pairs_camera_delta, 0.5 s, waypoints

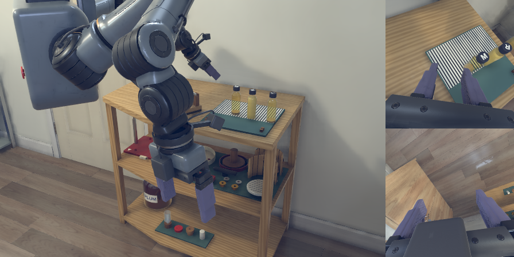R -10 135 697, 15 88 44, -70 -22 68, 94. L 86 -226 1582, 63 54 56, 38 41 -83, 44. Base. Camera 659, -2 -90 -44

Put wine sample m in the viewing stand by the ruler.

R: position x=+0 y=+0 z=+0 rotation rx=+0.1 ry=+0.0 rz=+0.0 | L: position x=+74 y=+29 z=-43 rotation rx=+0.0 ry=+6.3 rz=+2.5 | base forward=+0 left=+0 turn_left=+0.0
